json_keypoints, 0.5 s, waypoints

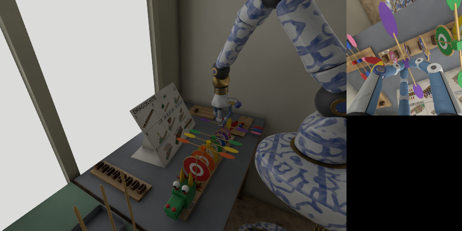R 413 -129 155, -10 -4 -99, 79 60 -11, 8, tips 0 -8 146, 18 9 146, -7 4 146. Base. Camera 186 618 592, 50 -73 -46, -84 -55 -4
{"arm": {"points": [425.3, -123.7, 274.7, 402.0, -137.4, 156.9, 424.1, -120.5, 153.9], "thumb": [0.0, -7.9, 145.8], "index": [17.6, 9.2, 146.3], "middle": [-7.3, 3.8, 145.9]}, "base": [0.0, 0.0, 0.000]}

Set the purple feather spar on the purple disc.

{"arm": {"points": [425.9, -123.0, 261.1, 405.4, -134.8, 143.1, 421.1, -122.7, 140.8], "thumb": [1.0, -5.5, 144.2], "index": [6.7, 4.1, 141.5], "middle": [0.1, 3.5, 142.6]}}
